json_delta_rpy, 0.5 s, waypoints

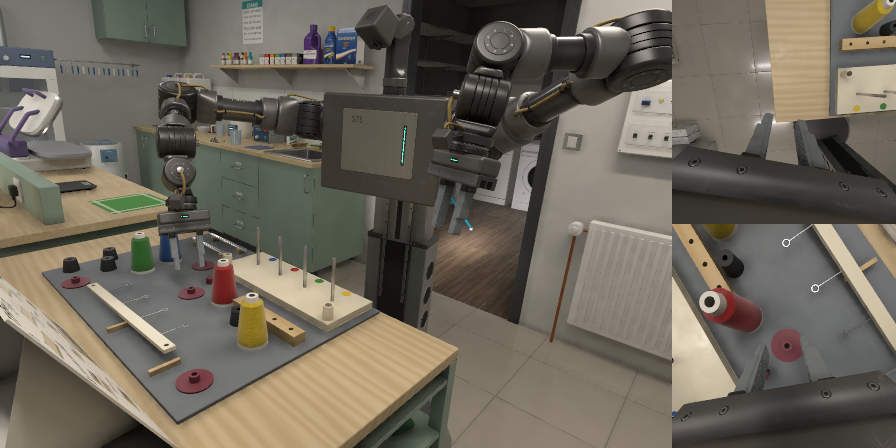R 566 -239 82, 22 36 -91, 85 -52 0, 42. L 472 310 266, 18 -10 -98, -48 -88 0, 30. Base. Camera 1160 506 476, -82 -49 -30, -53 85 4

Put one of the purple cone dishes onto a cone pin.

{"right": {"position": {"x": 0.2, "y": 1.1, "z": -54.3}, "rotation": {"roll": 0.0, "pitch": 0.0, "yaw": -0.1}}, "left": {"position": {"x": 0.2, "y": 0.0, "z": -0.1}}, "base": {"forward": 0.2, "left": 0.0, "turn_left": 0.0}}
